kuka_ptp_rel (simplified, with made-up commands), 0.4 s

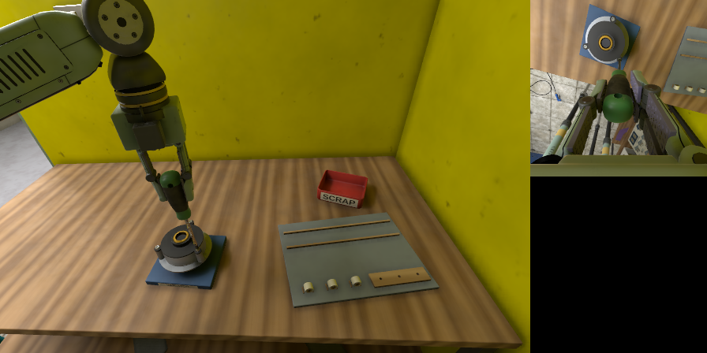R joints -75 116 65 103 58 106 -71, 625 108 250, 0 0 -100, 54 -84 0, 31. Torso joints 607. Base. Camera 359 -165 511, 75 30 -58, 33 -94 -6

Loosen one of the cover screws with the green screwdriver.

PTP_REL {A1 0.24, A2 0.12, A3 0.03, A4 0.07, A5 0.14, A6 -0.43, A7 -50.29}
GRIP(21.6)
